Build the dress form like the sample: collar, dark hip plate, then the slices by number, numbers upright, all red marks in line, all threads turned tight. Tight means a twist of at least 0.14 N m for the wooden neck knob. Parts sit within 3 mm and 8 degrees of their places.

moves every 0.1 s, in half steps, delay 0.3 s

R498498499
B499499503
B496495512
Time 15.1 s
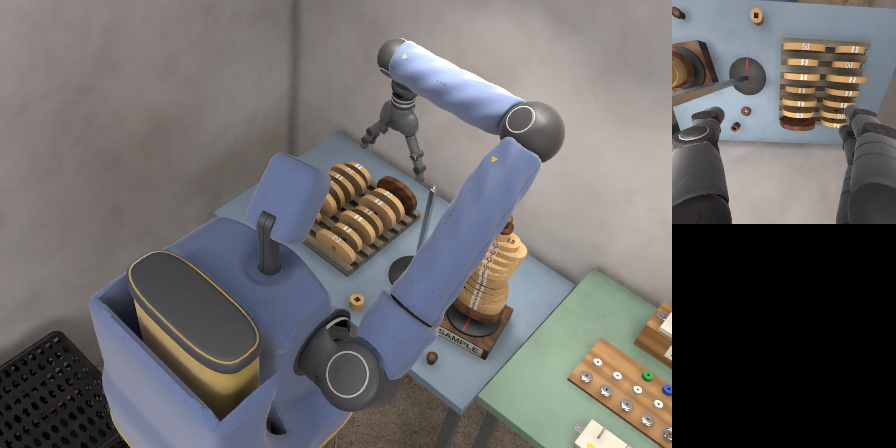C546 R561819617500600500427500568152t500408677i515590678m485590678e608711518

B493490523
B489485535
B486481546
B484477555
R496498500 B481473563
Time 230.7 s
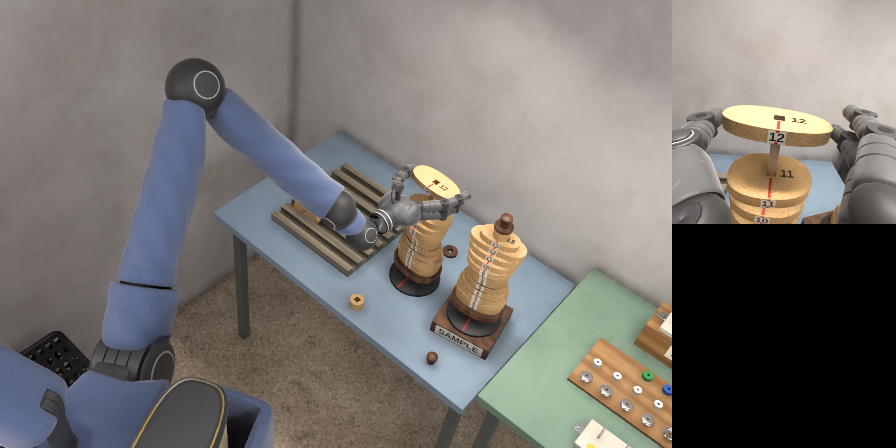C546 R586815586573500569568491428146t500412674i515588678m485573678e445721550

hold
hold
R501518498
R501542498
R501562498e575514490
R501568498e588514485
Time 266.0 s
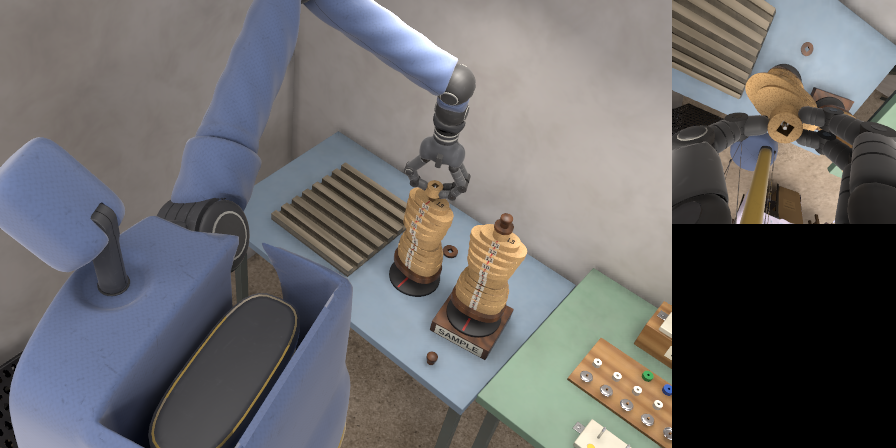C546 R586821588500600500595500469031t500472658i515526660m485525660e492675585

R499504497
hold
hold
R499498497t500504499i500496498m500496498
R499496497t500501500i500499500m500499500
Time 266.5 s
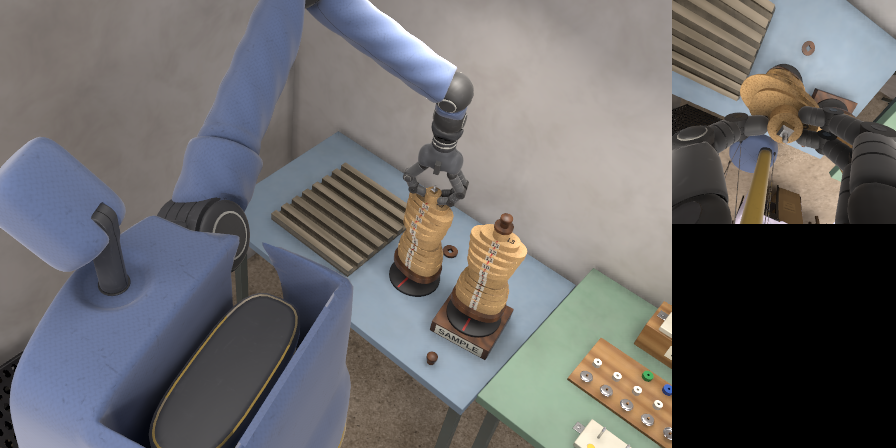C546 R586826588500600500595500469031t500472658i515526660m485525660e493678586

R499494497t500499500i500501500m500501500
R501488498t500498500i500502500m500502500
R501472498t500497500i500503500m500503500
R500454496t500496501i500504500m500504500
R500438496t500493501i500507500m500508500
R504438501t500495500
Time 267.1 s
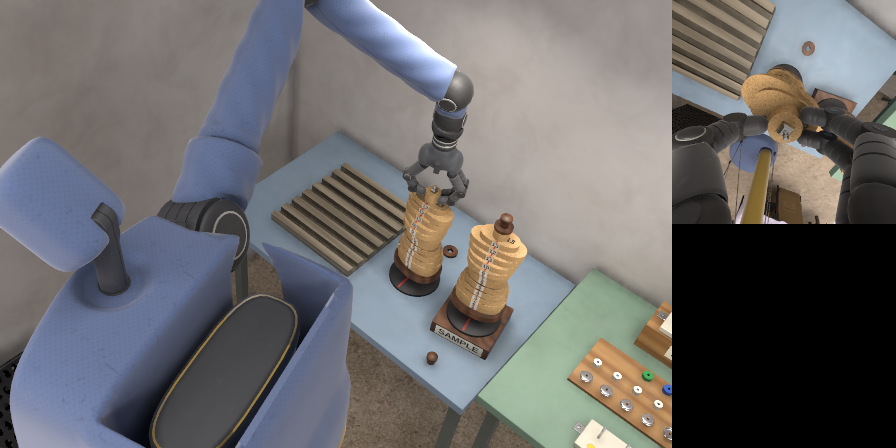C546 R586825588500600500595500469035t500470659i515528660m485527660e493677586

R514468529497502503500
R532506555494502504500e545538507
R545544567m500500501
R549568562496500500500t500500501
R546578552499500497500
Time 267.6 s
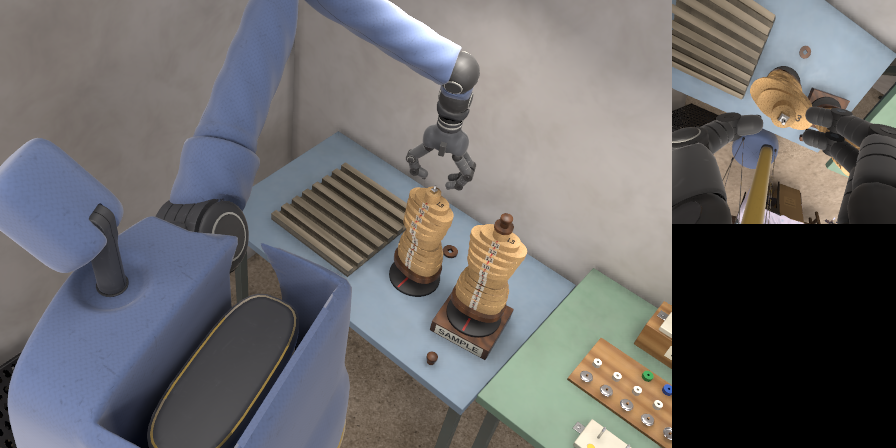C546 R588814592499600498595500469049t500463659i515535660m485535660e491672584

R542584542501498496500
R537588532
R535594526501498496500
R533600521504496495500
R532602517
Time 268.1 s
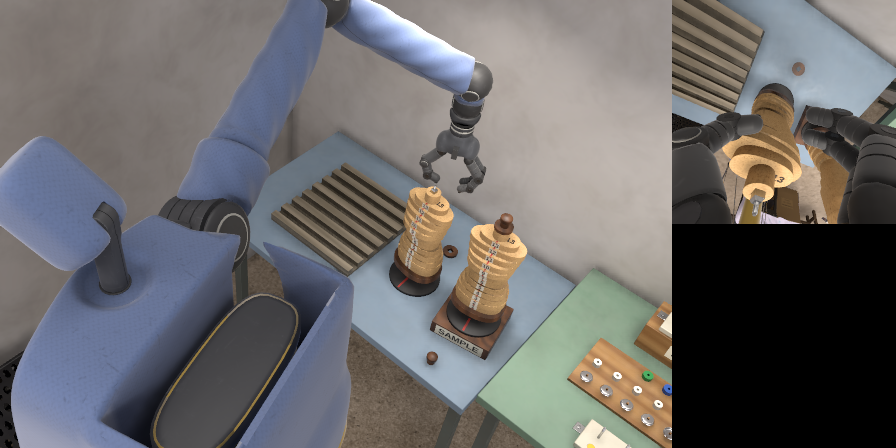C546 R600834607499600495595499469049t500463660i515535660m485535661e505688587

R527602513505496498500
R524602509505494498500
R522604504505494498500
R519604501504494500500
R518604498504494500500
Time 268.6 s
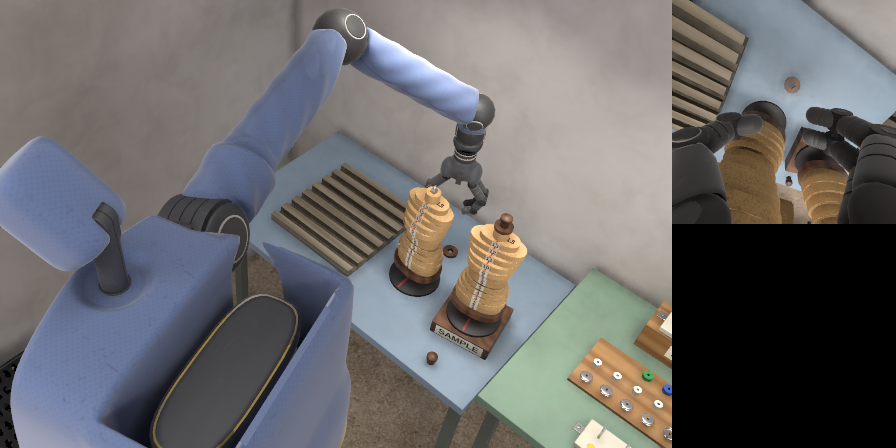C546 R609861612501600496596498472049t500463660i515535660m485535661e517710588

R516600498504496500500
R510582495504496500500
R506556496504496500500
R501526496
R499506497
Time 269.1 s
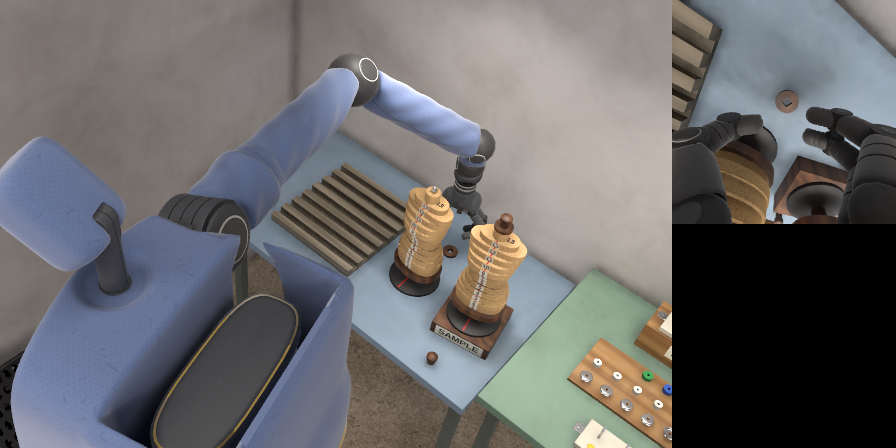C546 R614888613500600498597499477049t500463660i515535660m485535661e526736585

hold
hold
R499514497
R501532496
R500546496
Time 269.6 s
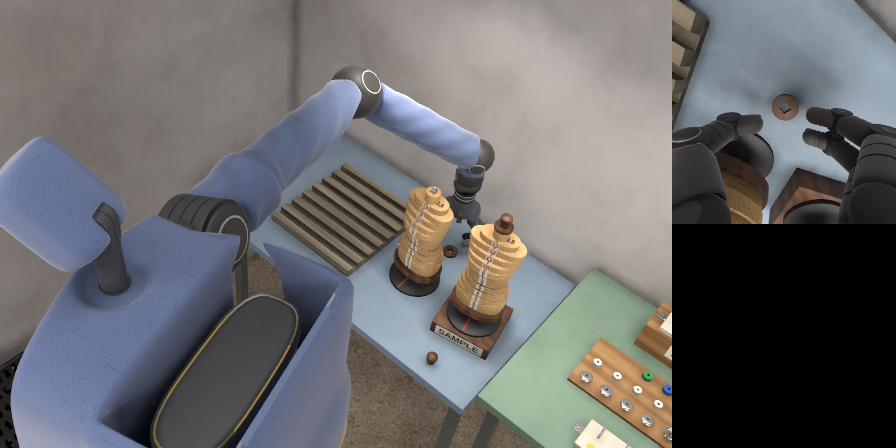C546 R615894613500600500598500478049t500463660i515535660m485535661e528743584

R499544497502500501500
R497538497
R499528497
R498520499
R498512499
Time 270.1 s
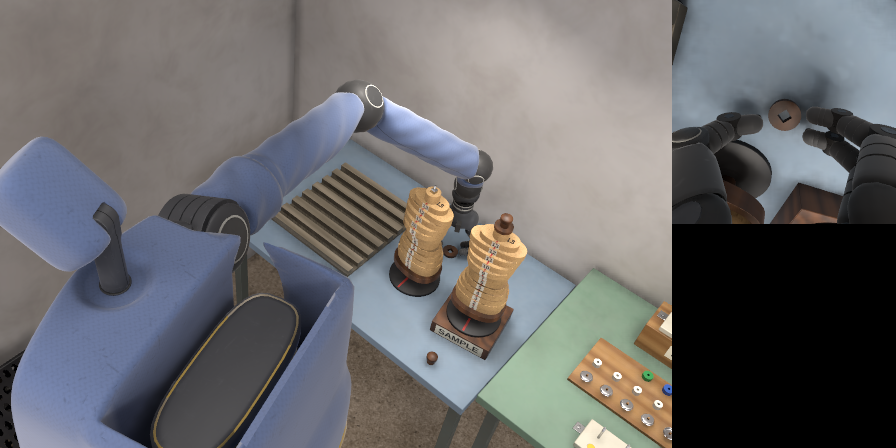C546 R615904612500600500598500478049t500463660i515535660m485535661e530751582

R498504499
R496502499m500501500
hold
hold
R496500499500502500500t500508499i500491500m500492500
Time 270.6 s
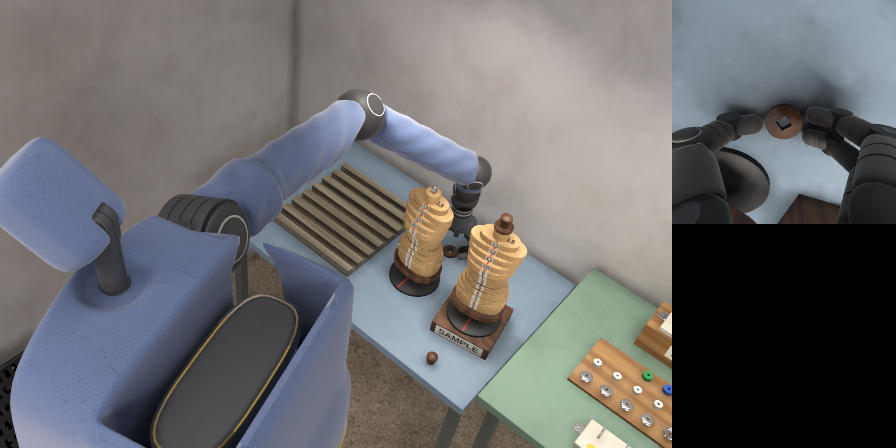C546 R615908612500600500598500478049t500463659i515535660m485534660e531755580

R496500499500504500500t500501500i500499500m500499500
R496500499500502500500t500502498i500498499m500498499
R497500497500498500500t500504498i500497499m500496499
R497498497
hold
Ri500497500
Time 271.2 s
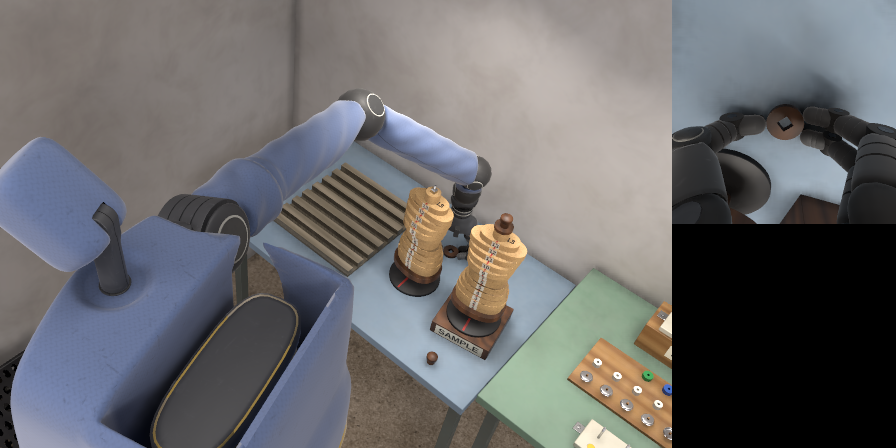C546 R615908612500600500597500477042t500467658i515531659m485531659e531756580

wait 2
Rt500503500
R498490499
R498482499
R498476499
R496472499m500498500
R496458499t500503499i500497500m500497500
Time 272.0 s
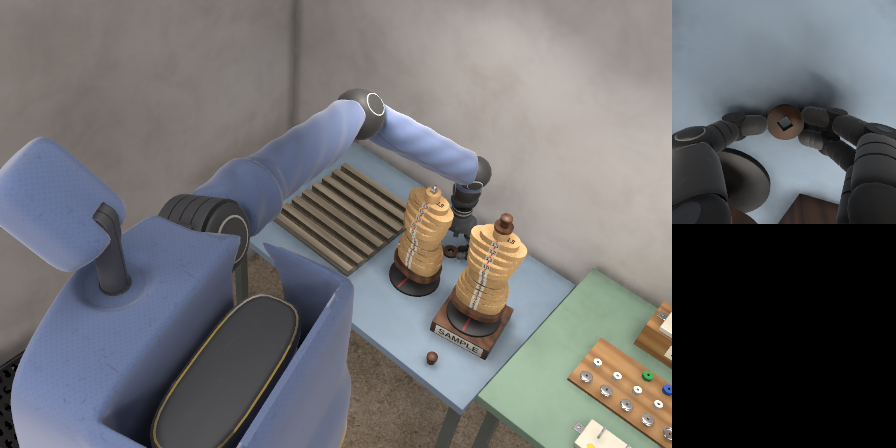C546 R615908612500600500597500478037t500469658i515530660m485529659e531755580

R496442499
R495422496499498502500i500497499m500497499
R493404497499496502500t500504499
R491392496497494501500i500497499
R489388496497492503500m500497499
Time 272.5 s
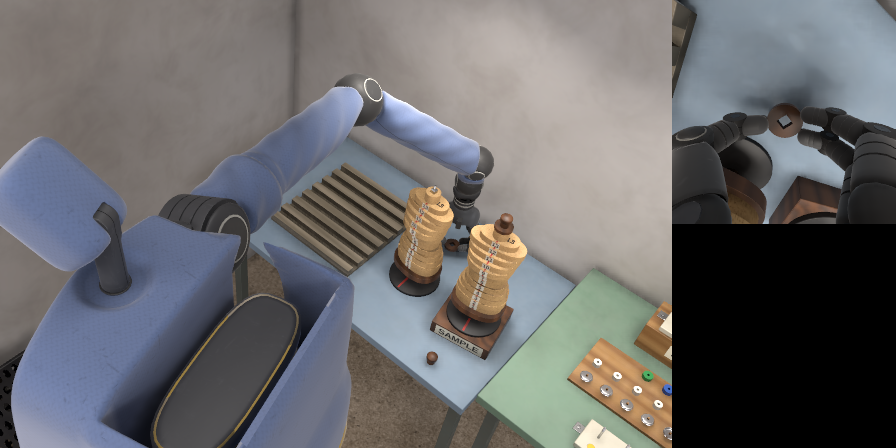C546 R615897612500600500598500478036t500470659i515528660m485528660e529747583

R487388495497492503500
R486390492497494503500
R485388490497494501500e479434505
R484388487497492501500
R480388486497492501500
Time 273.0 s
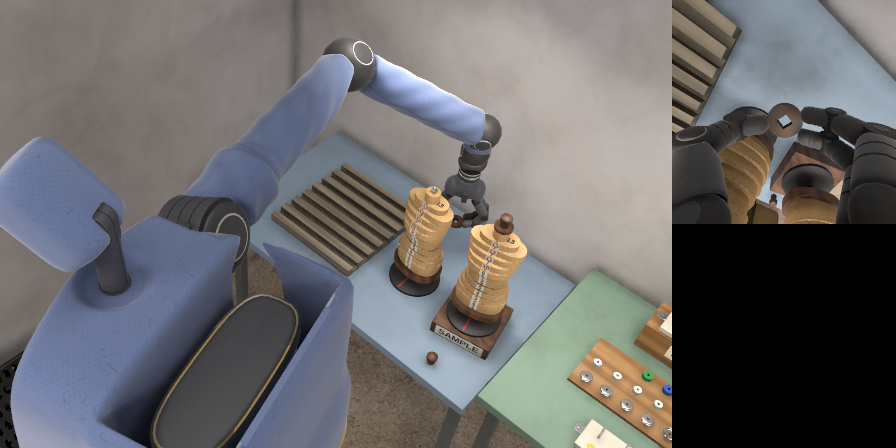C546 R612870612498600499599501484035t500470659i515528660m485528660e523727587

R478390481497494503500
R475392477497492501500
R474394473497492501500
R470398467497492501500
R464400460499490502500
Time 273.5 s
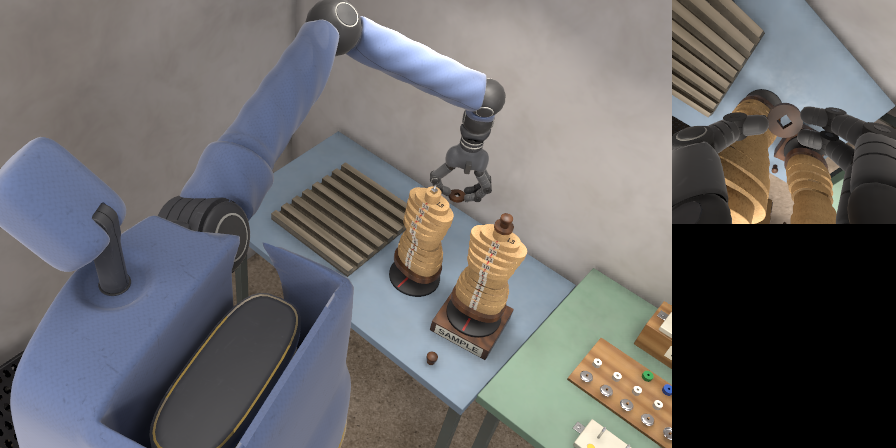C546 R607841608498600498599502490035t500470659i515528660m485528660e513705588

R460406454500488500500
R454412448500488500500
R449424437501488498500
R449436433503486499500
R457454440500486500500
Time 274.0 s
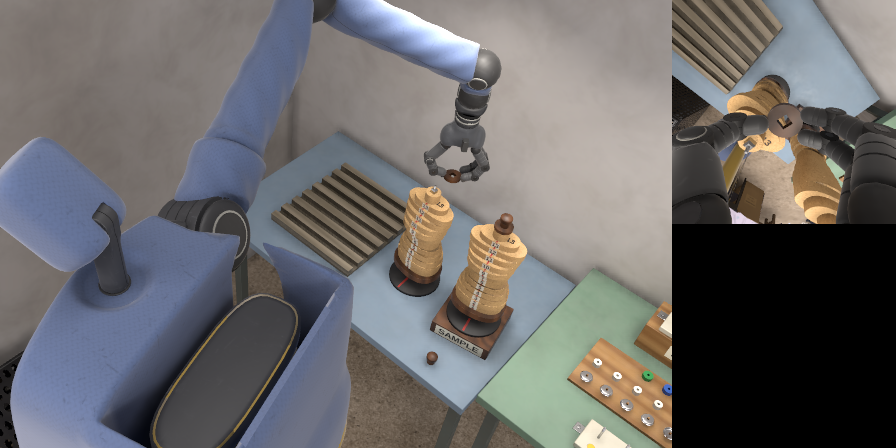C546 R598815599499600498600501500035t500470659i515528660m485528660e499686588

R468472455500490500500
R484488475499494502500
hold
hold
hold
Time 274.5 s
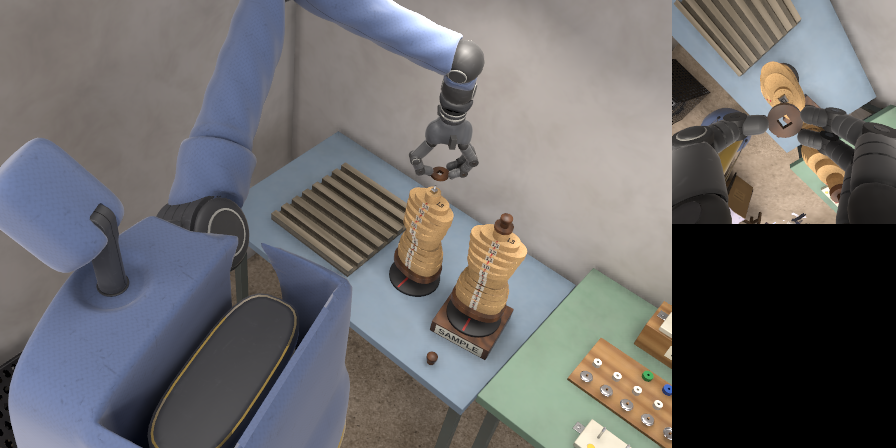C546 R586803585501600501599499510035t500470659i515528660m485528660e484675587

hold
hold
R500494496
R500494494
hold
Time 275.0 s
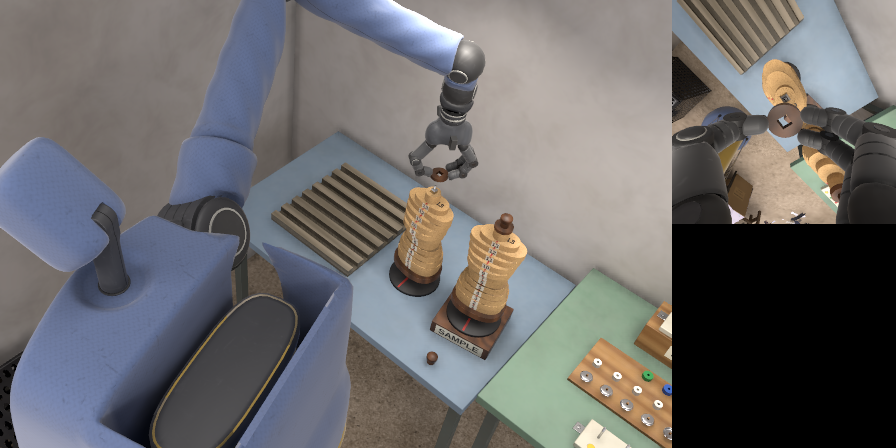C546 R586803585499600500599501511035t500470659i515528660m485528660e484675587

hold
R501498498
hold
R499508502
R499522508501502498500
R499538513501504498500
R497546514500504500500
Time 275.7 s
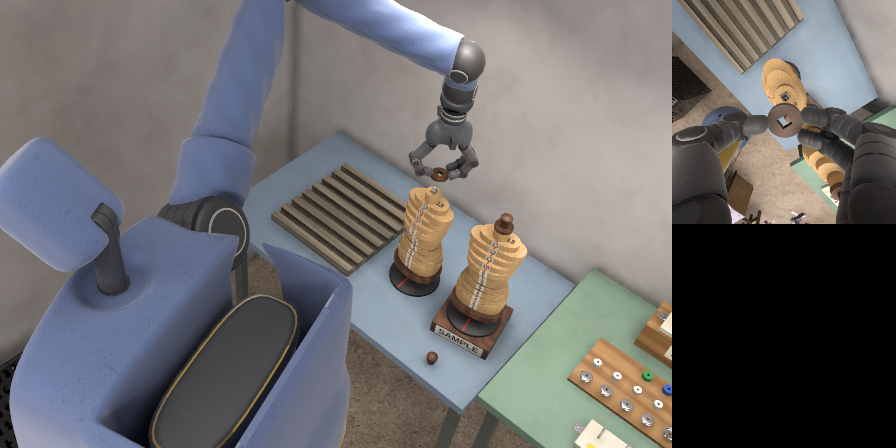C546 R586803585499600500599501511035t500470659i515528660m485528660e484675587

R499546508
R499538504
R501522498
R499508497
hold
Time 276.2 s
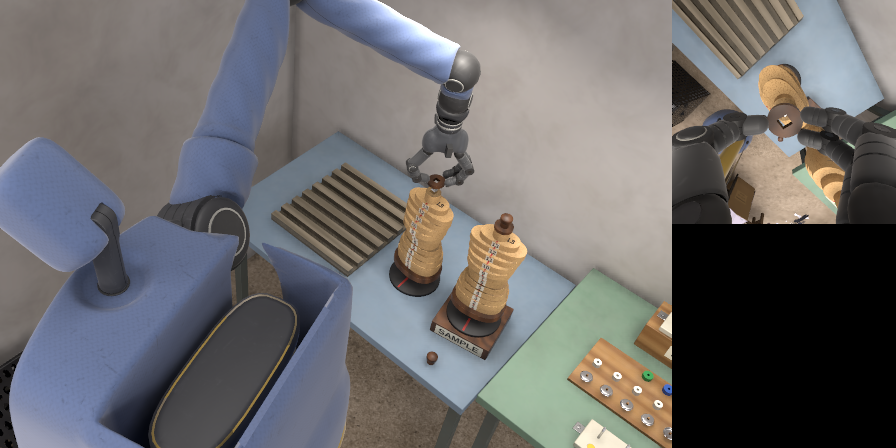C546 R586813588500600500600500508035t500470659i515528660m485528660e486679588

hold
hold
hold
hold
R501498498
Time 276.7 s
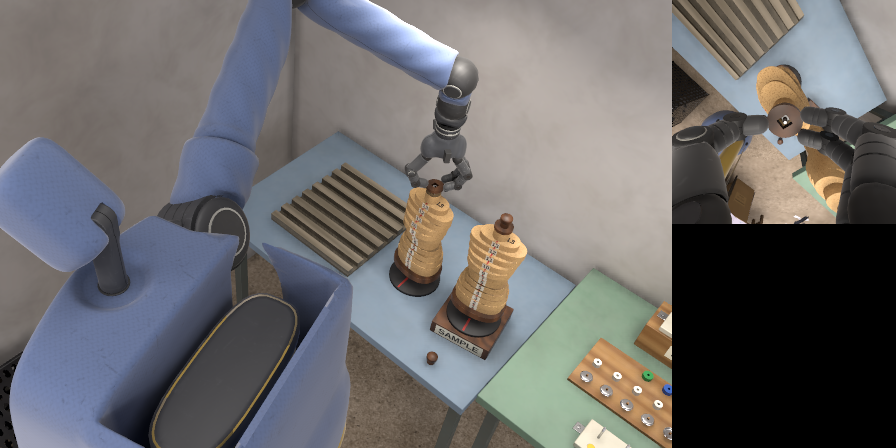C546 R586816588500600500600500509035t500470659i515528660m485528660e487680588

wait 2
R500500496500502500500
R500502494
R500506494
R501508496e507516505
R501510498e509520505
R501512498
hold
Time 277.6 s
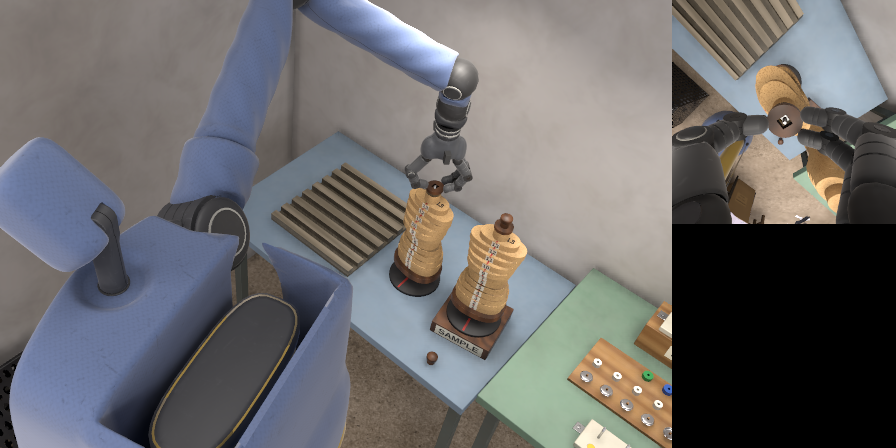C546 R586817588500600500600500508035t500470659i515528660m485528660e488681589

hold
hold
Rt500503499i500497499
Rt500501500i500499500m500499500
Rt500499500i500501500m500501500
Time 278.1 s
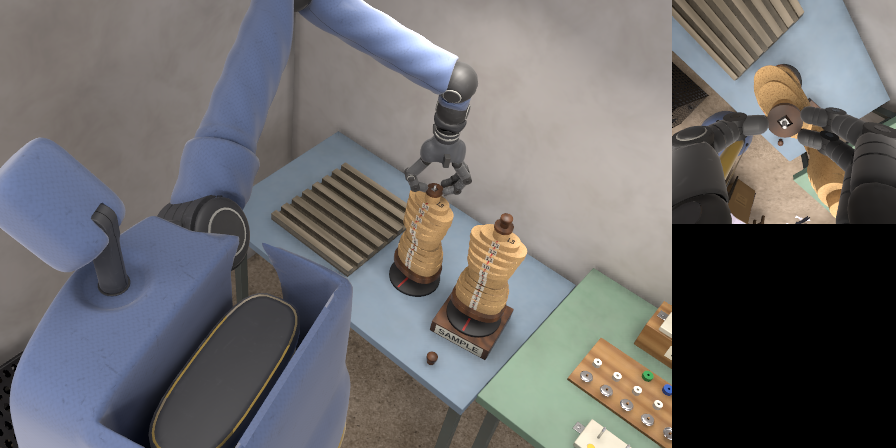C546 R586820588500600500600500508035t500470659i515529660m485528660e488682589

Rt500498500i500502500m500502500
Rt500496500i500504500m500504500
Rt500494502i500508503m500508503
Rt500492505i500508505m500508505
hold
Ri500502502
hold
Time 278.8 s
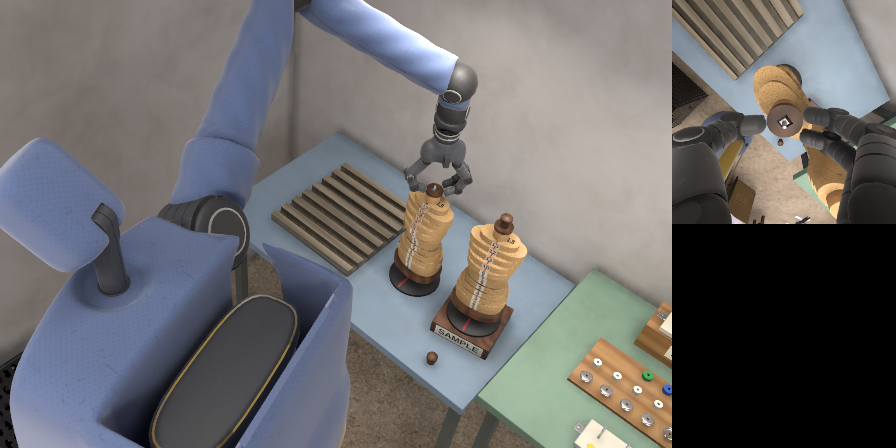C546 R586820588500600500600500508044t500466659i515533661m485532661e488682589

hold
hold
hold
R499478497
R499456497
